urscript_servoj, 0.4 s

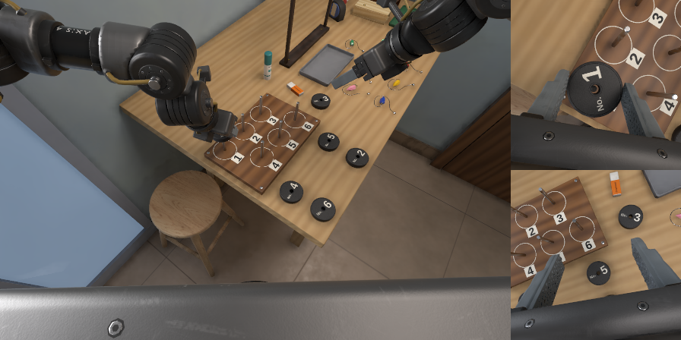R joints 86 47 -73 108 -72 -10 -72, 597 -227 215, 43 36 -83, 64 -77 0, 78. L joints 92 18 -102 115 -71 -32 -16, 535 73 109, 47 -17 -87, -34 -94 0, 59. Torso joints 722. Camera 118 -2 602, 51 -1 -86, -2 -100 0
servoj([1.4979, 0.8219, -1.2711, 1.8880, -1.2603, -0.1732, -1.2551]) # right
rq_move(75) # right
servoj([1.6008, 0.3158, -1.7756, 2.0039, -1.2388, -0.5616, -0.2828]) # left
rq_move(117) # left
set_torso([0.722])

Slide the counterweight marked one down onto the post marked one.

servoj([1.5997, 0.3114, -1.8068, 1.9972, -1.2052, -0.5740, -0.2913]) # left
rq_move(144) # left
